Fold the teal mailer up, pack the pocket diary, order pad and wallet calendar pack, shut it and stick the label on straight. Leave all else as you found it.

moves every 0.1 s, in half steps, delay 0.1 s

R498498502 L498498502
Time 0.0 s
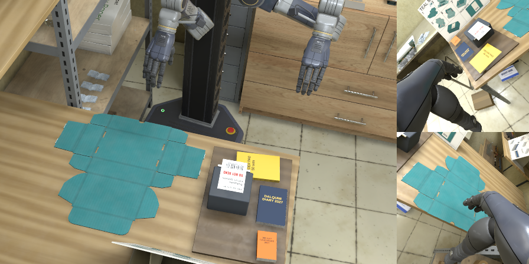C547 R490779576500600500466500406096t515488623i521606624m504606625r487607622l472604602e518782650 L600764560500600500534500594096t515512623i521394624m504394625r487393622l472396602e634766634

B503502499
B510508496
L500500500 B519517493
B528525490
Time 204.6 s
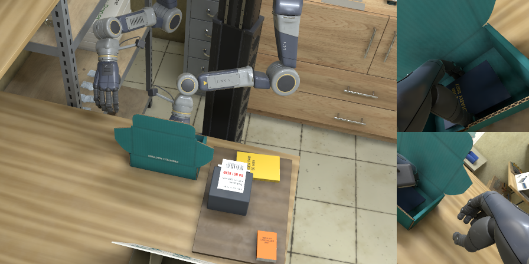C547 R453788547505598482501482402025t515527624i521567625m504567625r488567621l472569609e489769640 L497819525496600500522501598087t515504625i524403625m506402626r490457556l478458551e583765561

L500486502
L500470502t500503499
L502450502t500503499i500499500m500499499r500501502l500501502
L504434503t499499500i500500501m500500499r500503510l501502508
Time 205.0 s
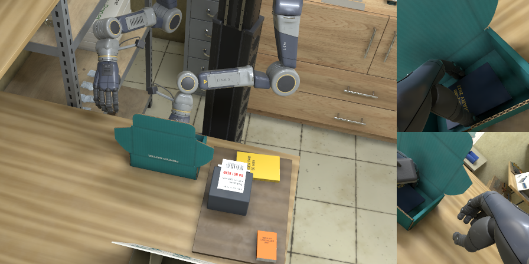C547 R453788547505598482501482402025t515527624i521567625m504567625r488567621l472569609e489769640 L497815526496600501522500598089t516505625i524403625m507400626r490457556l478459551e583765560

L504428503t499494501i499503501m500503500r500502508l501502506e497492480
L513432506t500490502i499505501m500505500r500500502l501500501e502494484
L534450512t500501499i500499499m500501500r500500502l500500502
L552468515m500498500r500500502
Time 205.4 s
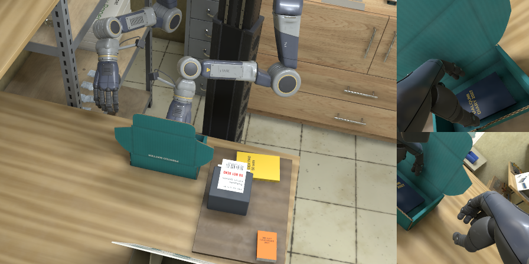C547 R453788547506598482501482402025t515527624i521567625m504567625r488567621l472569609e489769640 L499800527496600500522500598079t515499626i523406626m506404625r490459562l479460556e585765560

L556480513500498500500r500501503l500500502
L553486507500496500500i500498500r500500502l500500501e533508552
L551490505e544494510
L561492502500498500500e567478469
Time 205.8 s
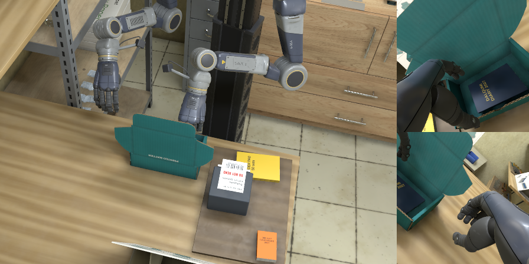C547 R453788547505598482501481402025t515527624i521567625m504567625r488567621l472569609e489769640 L510796529495600501520500598089t515505624i524401625m507401626r490460566l479461559e594766570

L584498491500496500500e595460451
L605502484502494500500
L613502481
L613502481500496500500
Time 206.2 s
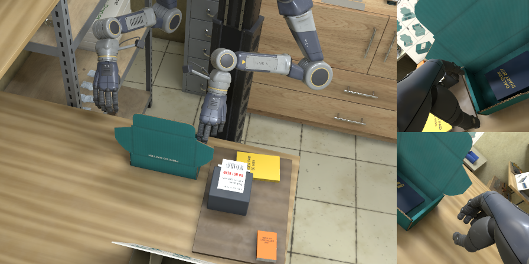C547 R453788547506598482501482402025t515527624i521567625m504567625r488567621l472569609e489769640 L530796526495600500517500598089t515505624i524401625m507401626r490459566l479461559e618755561

L608502480500494500500
L606502480e594408508
L604504478502496500500e587392499
L594510478502494500500e566396495
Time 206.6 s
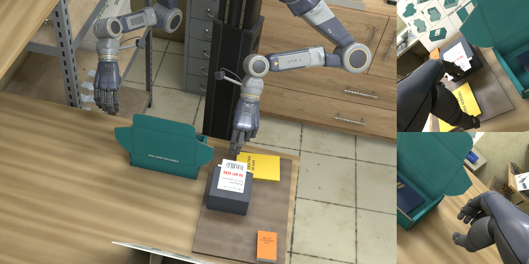C547 R453788547505598482501482402025t515527624i521567625m504567625r488567621l472569609e489769640 L554796522495600500514500599089t515505624i524401625m507401626r490459566l479461559e640734563

L571526475e538434501
L549538473500498500500e517472508
L529538478
L514528486
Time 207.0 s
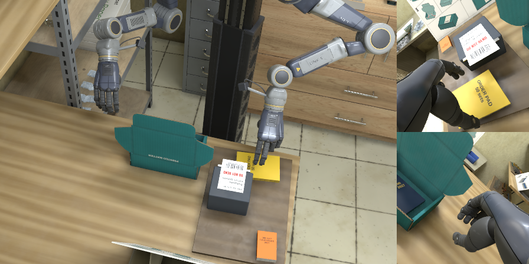C547 R453788547505598482501482402025t515527624i521567625m504567625r488567621l472569609e489769640 L568803516495600501512499599089t515505624i524401625m507401626r490459566l479461559e645725564

hold
hold
hold
hold
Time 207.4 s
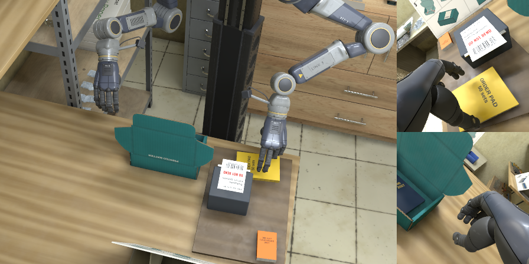C547 R453788547505598482501482402025t515527624i521567625m504567625r488567621l472569609e489769640 L569806514495600501512500599089t515505624i524401625m507401626r490459566l479461559e645725564

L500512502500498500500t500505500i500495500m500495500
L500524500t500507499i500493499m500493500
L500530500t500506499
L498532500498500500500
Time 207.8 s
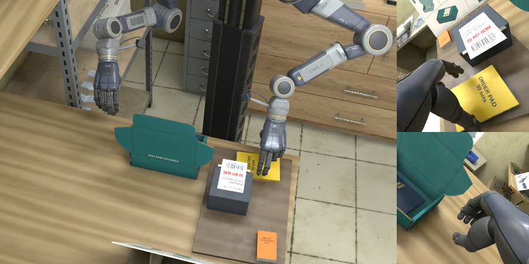C547 R453788547505598482501482402025t515527624i521567625m504567625r488567621l472569609e489769640 L569810514495600501511499599096t515511623i524394624m507395626r490459566l479461559e644728565

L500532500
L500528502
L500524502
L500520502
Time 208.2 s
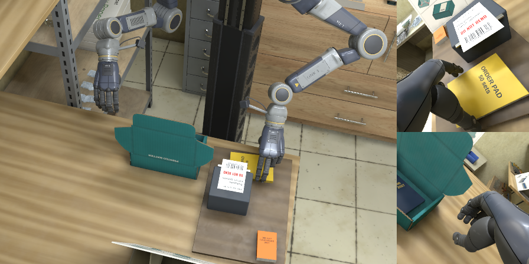C547 R453788547505598482501482402025t515527624i521567625m504567625r488567621l472569609e489769640 L569817514495600500511500599096t515512623i524394624m507394625r490459566l479461559e642733567

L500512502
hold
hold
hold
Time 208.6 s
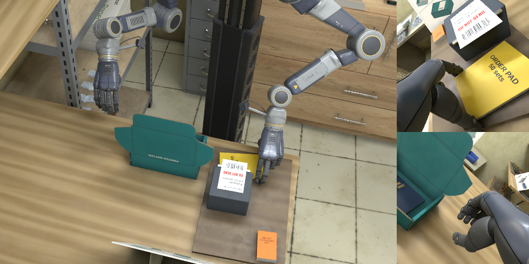C547 R453788547505598482501482402025t515527624i521567625m504567625r488567621l472569609e489769640 L569818514495600500511501599096t515511623i524394624m506394625r490459566l479461559e641734567

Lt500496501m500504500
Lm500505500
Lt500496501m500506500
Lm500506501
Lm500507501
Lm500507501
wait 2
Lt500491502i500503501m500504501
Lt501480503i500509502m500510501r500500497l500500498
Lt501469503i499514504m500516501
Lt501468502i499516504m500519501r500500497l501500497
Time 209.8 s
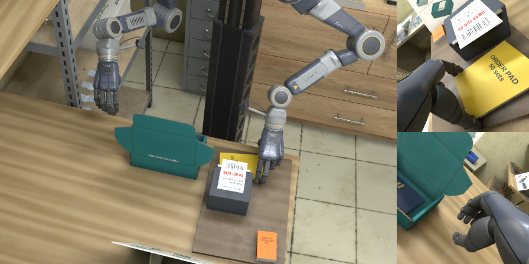C547 R453788547505598482501482402025t515527624i521567625m504567625r488567621l472569609e489769640 L569818514495600500511501599096t515507624i524394624m507396625r490459565l478461558e641734567

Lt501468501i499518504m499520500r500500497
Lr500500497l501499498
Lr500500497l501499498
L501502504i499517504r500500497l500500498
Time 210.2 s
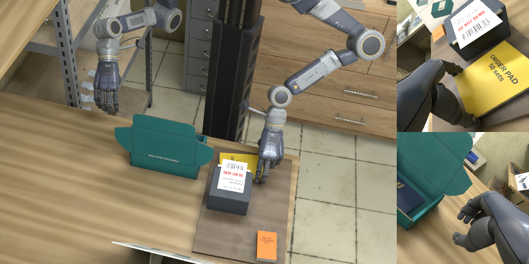C547 R453788547505598482501482402025t515527624i521567625m504567625r488567621l472569609e489769640 L569818514494600500511501599095t515506624i524395624m506397625r490459561l479460555e641734567

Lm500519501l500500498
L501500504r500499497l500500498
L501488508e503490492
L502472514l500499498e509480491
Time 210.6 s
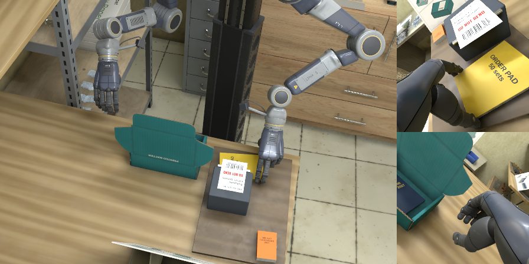C547 R453788547505598482501482402025t515527624i521567625m504567625r488567621l472569609e489769640 L569817514495600500511501599095t515506624i524395624m507397625r490459558l479460553e642733567

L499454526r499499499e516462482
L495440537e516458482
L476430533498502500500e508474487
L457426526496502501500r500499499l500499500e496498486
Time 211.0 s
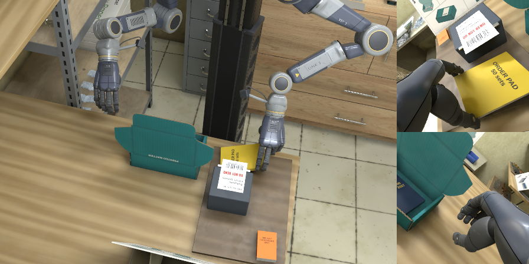C547 R453788547505598482501482402025t515527624i521567625m504567625r488567621l472569609e489769640 L567805520494600499511501599091t515504625i524401626m506395625r490458557l478459551e645726564

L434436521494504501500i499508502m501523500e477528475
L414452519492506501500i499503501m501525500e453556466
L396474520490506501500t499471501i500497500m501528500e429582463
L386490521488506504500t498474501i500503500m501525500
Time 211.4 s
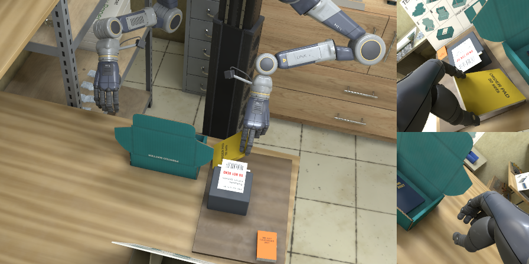C547 R453788547505598482501482402025t515527624i521567625m504567625r488567621l472569609e489769640 L549794524493600494515507599086t516502625i523408628m506393625r490457556l478458551e635737558

L382496521488506502500
L382496519488506502500
L381500517488506504500t503474501
L382504511488506504500
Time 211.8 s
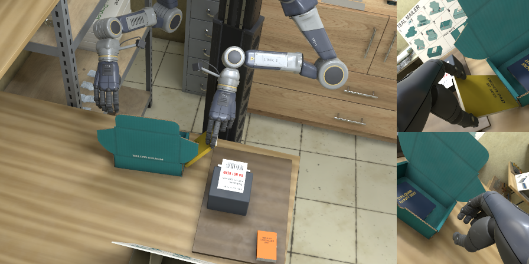C547 R453788547505598482501482402025t515527624i521567625m504567625r488567621l472569609e489769640 L523794527492599486519516597085t513502625i523412628m506394625r490457556l478458551e611757557

L398510503490504503500
L412516493492504503500
L426514489492504503500
L444512491
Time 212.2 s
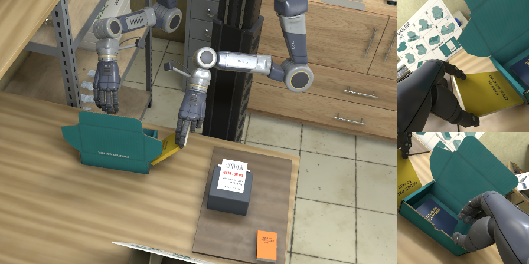C547 R453788547505598482501482402025t515527624i521567625m504567625r488567621l472569609e489769640 L503796526491598481521520596085t515502625i523412628m506393625r490457556l478458551e591767569

L463510493494502501500e466508519
Le485504508
hold
L500500498498500502500
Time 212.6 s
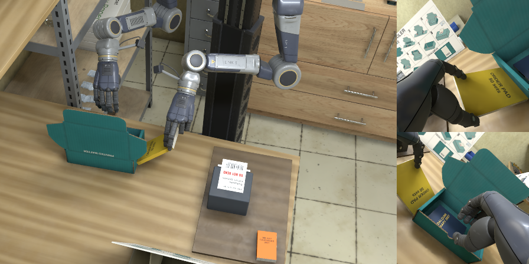C547 R453788547505598482501482402025t515527624i521567625m504567625r488567621l472569609e489769640 L498798525491597480522522595085t515502625i523412628m506394625r490457556l478458551e586768572

hold
hold
L510506497501500506500t500474501i499501501m500526500e515500510
L517514492506500513500e535496504
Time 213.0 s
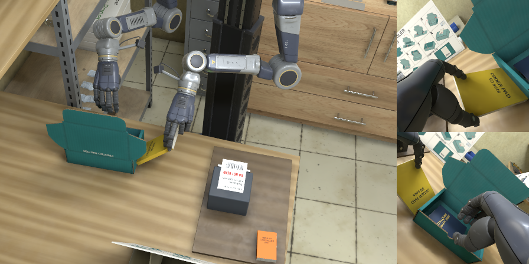C547 R453788547505598482501482402025t515527624i521567625m504567625r488567621l472569609e489769640 L499798525488597480522522595085t515502625i523412628m506394625r490457556l478458551e588768573

L524522487509502519500e557486474
L530530484511504525500
L534538483514502526500
L534542485515502524500
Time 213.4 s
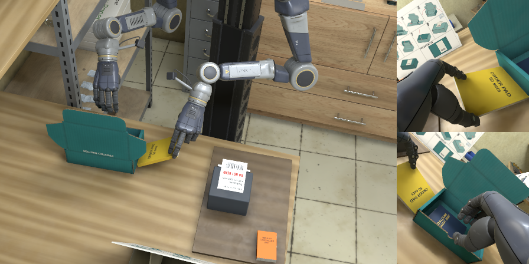C547 R453788547506598482501482402025t515527624i521567625m504567625r488567621l472569609e489769640 L504805522471595489521517596084t516502625i523412629m505394625r490457556l478458551e603763565

L529542488515504524500t498474501m501526500
L525542489514504526500
L521540491513502523500t496474501m502526500
L517534492511502519500
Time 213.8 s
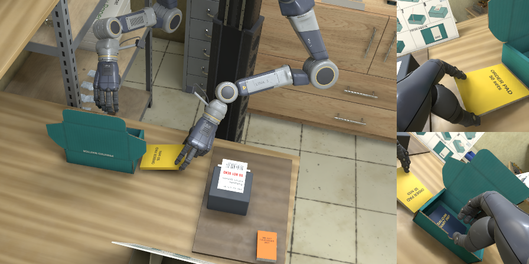C547 R453788547505598482501482402025t515527624i521567625m504567625r488567621l472569609e489769640 L508814519453588501520510597084t517502625i523412629m505394625r490457556l478458551e614758563

L511526494508502515500
L508520497506502511500t495474500
L506512499503502508500
L502504502
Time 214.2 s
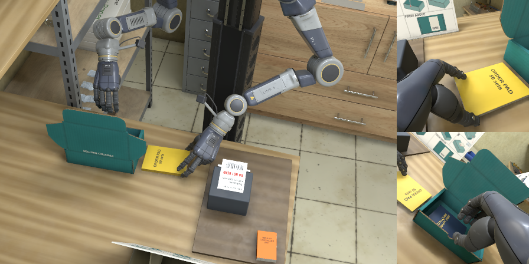C547 R453788547505598482501482402025t515527624i521567625m504567625r488567621l472569609e489769640 L510819518444583506521507598084t515502625i523411629m505393625r490457556l478458551e616757565

hold
L500500502500500498500
Lt497479501m501523501
Lt499491501i500501500m501510501
Lt500501500i500499500m501500500
Lt500502500i500498500m500501500
Lt500503500m500501500
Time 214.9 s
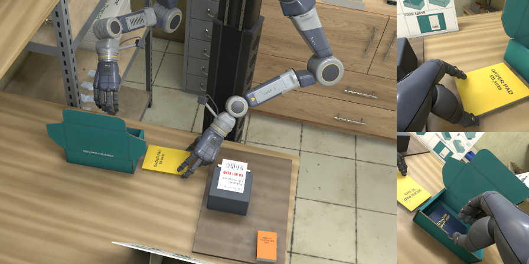C547 R453788547505598482501482402025t515527624i521567625m504567625r488567621l472569609e489769640 L510819518444583506521507598088t514504625i524410628m506392625r490457556l478458551e616757565

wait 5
Lm500502501
hold
hold
Lm500502500
Lm500503500
hold
hold
hold
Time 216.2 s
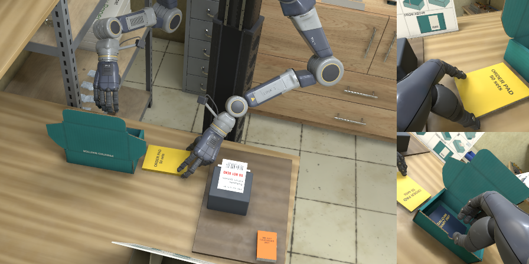C547 R453788547505598482501482402025t515527624i521567625m504567625r488567621l472569609e489769640 L510819518445583506521507598090t514507625i524410628m505393625r490457556l478458551e616757564

hold
hold
hold
hold
Lt500498500
hold
Lm500501500
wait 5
Lt500498501
hold
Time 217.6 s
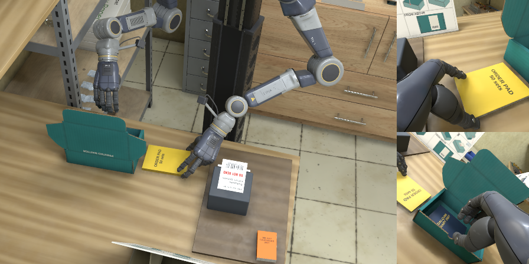C547 R453788547505598482501482402025t515527624i521567625m504567625r488567621l472569609e489769640 L510819518445583506521507598089t514506625i524410628m505393625r490457556l478458551e616757564

Lt500497501m501502501
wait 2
Lt500497500m500502500
hold
Lt500497500
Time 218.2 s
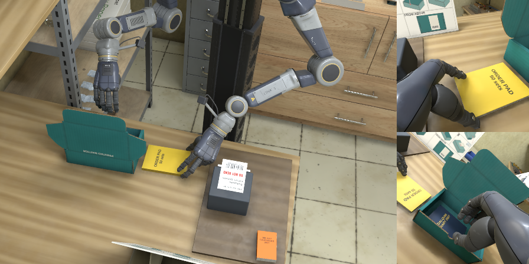C547 R453788547505598482501482402025t515527624i521567625m504567625r488567621l472569609e489769640 L510819518445583506521507598089t515505625i524410628m506393625r490457556l478458551e616757564

hold
Lt500497501
Lt500496501
Lt500497500
hold
Lm500503500
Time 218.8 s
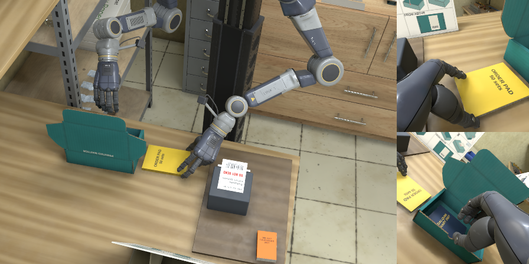C547 R453788547505598482501482402025t515527624i521567625m504567625r488567621l472569609e489769640 L510819518445583506521507598088t514504624i524410628m506392625r490457556l478458551e616757564

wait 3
Lm499503501
Lt501497501
hold
Lm500504501
hold
L500498502
L500490502
L498478502
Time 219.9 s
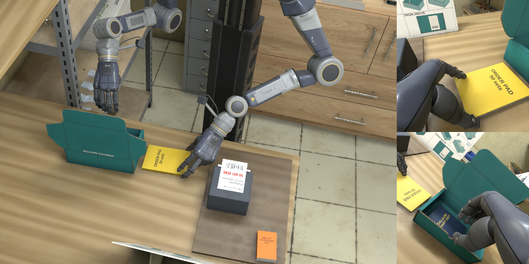C547 R453788547505598482501482402025t515527624i521567625m504567625r488567621l472569609e489769640 L510818518445583506521507598088t515505624i524410628m505393625r490457556l478458551e616757564

L490472501499498492500
L480474503498498482500
L468478504498498472500
L458482503497496462500t500497500
